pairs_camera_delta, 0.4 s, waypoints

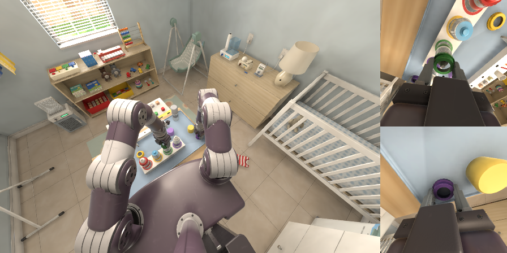R 75 74 1035, 0 53 85, -47 -75 47, 47. L -166 113 836, 0 52 85, -86 -44 27, 47. Base. Camera 944, 0 -53 -85

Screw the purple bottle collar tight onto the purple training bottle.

R: position x=+0 y=+1 z=+1 rotation rx=+0.0 ry=+0.1 rz=-0.2 grip=-10 | L: position x=+0 y=+13 z=+21 rotation rx=+0.5 ry=+0.3 rz=+0.6 grip=-10 | base forward=+0 left=+0 turn_left=+0.0
